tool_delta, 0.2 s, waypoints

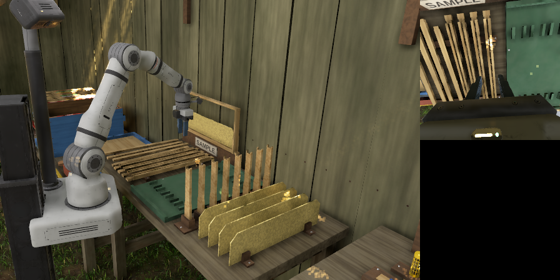R -112 557 1614, 0 100 0, 58 0 -81, 37. Base. Camera 748, 1 34 94, 100 -3 0

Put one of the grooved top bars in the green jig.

R500500532 B500500500
